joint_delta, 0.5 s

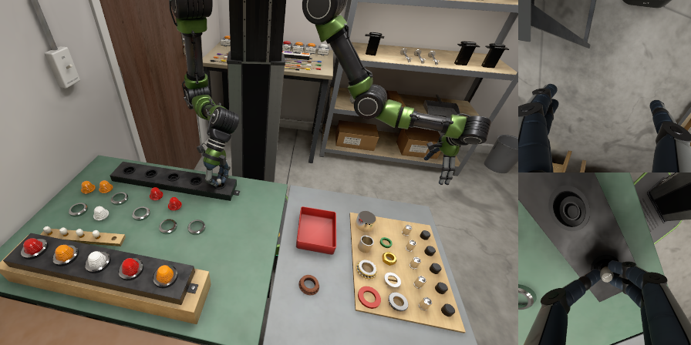R joints -25 -15 122 -31 -86 -123, 381 -132 53, -3 4 -100, -81 58 5, 10, tips 0 -14 145, 12 14 146, -12 13 146. L joints 61 33 62 -37 -112 -70, 294 725 58, 0 0 -100, -100 0 0, 126, tips 0 75 145, 12 -74 147, -12 -74 147. Torso joints 667. Camera 1165 -7 761, -76 2 -65, 1 100 3

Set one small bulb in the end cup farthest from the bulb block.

R515516509525468465507t500496500i500504500m500504500
